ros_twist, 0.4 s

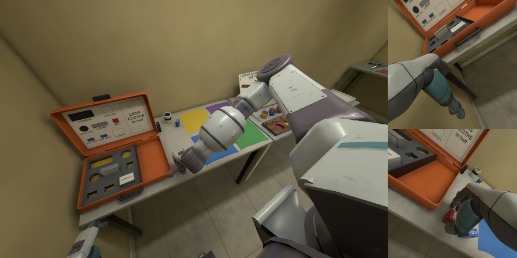R 485 -175 848, -1 0 -100, 100 -7 -1, 52, tips 21 21 153, 30 94 155, 6 95 155. L 368 258 803, 0 1 -100, -99 12 0, 119, tips 21 14 152, 30 -130 154, 6 -130 154. Base. Head -32 45. Camera 131 -43 1523, 60 -38 -71, -53 -85 0

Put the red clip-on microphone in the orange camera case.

right_twist: {linear: {x: 0.000, y: 0.000, z: 0.000}, angular: {x: 0.00, y: 0.00, z: 0.00}}
right_gripper: {position: 0.026}
right_thumb: {thumb_x: 0.000, thumb_y: 0.035, thumb_z: 0.000}
right_index: {index_x: -0.001, index_y: -0.033, index_z: 0.000}
right_middle: {middle_x: 0.000, middle_y: -0.034, middle_z: 0.000}
left_twist: {linear: {x: 0.000, y: 0.000, z: 0.000}, angular: {x: 0.00, y: 0.00, z: 0.00}}
left_gripper: {position: 0.119}
left_thumb: {thumb_x: 0.000, thumb_y: 0.000, thumb_z: 0.000}
left_index: {index_x: 0.000, index_y: 0.000, index_z: 0.000}
left_middle: {middle_x: 0.000, middle_y: 0.000, middle_z: 0.000}
cmd_vel: {linear: {x: 0.000, y: 0.000}, angular: {z: 0.000}}
head: {pan: 0.00, tilt: 0.00}
